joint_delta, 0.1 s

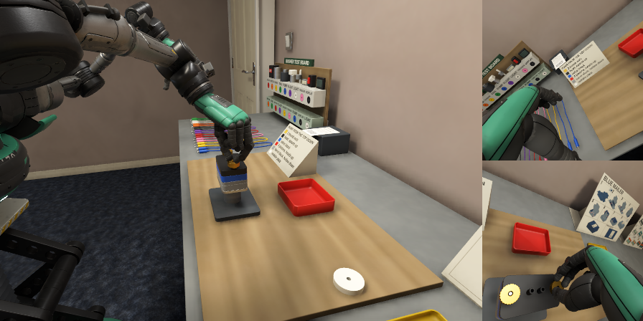R joints 128 15 -107 92 78 -90 107, 566 -13 954, 1 0 -100, 84 -54 1, 6, tips 16 36 124, 24 58 126, 6 56 124, -10 40 66, -21 39 60. L joints 97 78 -50 116 82 -91 35, 487 326 1068, 0 0 -100, -100 0 0, 96, tips 15 12 123, 21 -106 124, 4 -106 125, -12 -107 122, -28 -104 102. Torso joints 167. Camera 472 -537 1165, 19 90 -39, 98 -22 -3

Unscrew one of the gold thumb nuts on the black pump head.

R496603502589455671254501t499501500i500499500m501503502r500500500l500500500 L500497499498498499500500
